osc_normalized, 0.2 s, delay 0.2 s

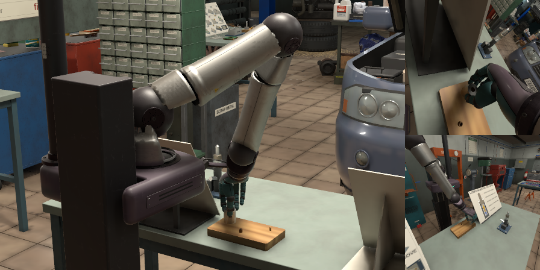R 446 70 900, 0 1 -100, 66 75 0, 26, tips 15 24 124, 22 64 126, 3 67 125, -13 59 122, -28 61 109. Base. Camera -969 -989 1619, 75 61 -27, 63 -78 -2

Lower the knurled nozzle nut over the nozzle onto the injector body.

[0.003, 0.006, 0.089, 0.000, 0.000, 0.000, 0.77, 0.000, 0.000, 0.000, 0.000, 0.000, 0.000, 0.000, 0.000, 0.000, 0.000, 0.000, 0.000, 0.000, 0.000, 0.000, 0.000, 0.000, 0.000]
